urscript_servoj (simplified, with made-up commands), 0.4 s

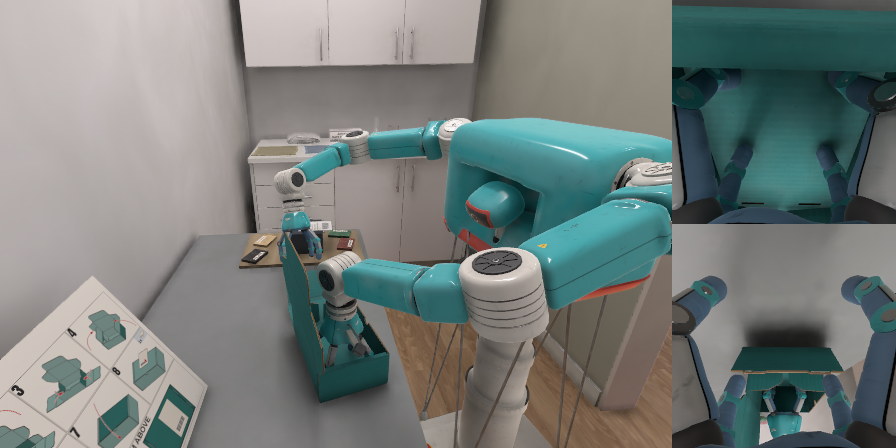R joints 64 59 -67 83 103 -69 -108, 512 -263 892, -2 38 -92, -75 61 26, 105, tips 0 -60 123, 60 0 123, 0 59 123, -59 0 123. L joints 75 24 -83 73 -99 74 114, 489 71 815, 0 -1 -100, 65 76 -1, 85, tips 0 50 123, 49 0 123, 0 -49 123, -51 0 123. Torso joints 458. Base. Camera 647 620 1374, -24 -89 -40, -96 27 -1
right: servoj([1.1108, 1.0274, -1.1769, 1.4442, 1.8037, -1.2023, -1.8820])
right: rq_move(43)
right: set_thumb([0.000, -0.060, 0.123])
right: set_index([0.060, 0.000, 0.123])
right: set_middle([0.000, 0.059, 0.123])
right: set_ring([-0.059, 0.000, 0.123])
left: servoj([1.3051, 0.4150, -1.4480, 1.2668, -1.7326, 1.2935, 1.9872])
left: rq_move(83)
left: set_thumb([0.000, 0.050, 0.123])
left: set_index([0.049, 0.000, 0.123])
left: set_middle([0.000, -0.049, 0.123])
left: set_ring([-0.051, 0.000, 0.123])
set_torso([0.458])
set_base([0.000, 0.000, 0.0000])

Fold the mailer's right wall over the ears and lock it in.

right: servoj([1.1370, 0.8835, -1.3084, 1.4239, 1.5562, -1.1823, -1.6807])
right: rq_move(42)
right: set_thumb([0.000, -0.059, 0.123])
left: servoj([1.2900, 0.4003, -1.4622, 1.2460, -1.7452, 1.2799, 1.9815])
left: rq_move(88)
left: set_thumb([0.000, 0.049, 0.123])
left: set_index([0.036, 0.000, 0.123])
left: set_middle([0.000, -0.047, 0.124])
left: set_ring([-0.042, 0.000, 0.124])
set_base([0.000, 0.000, 0.0002])
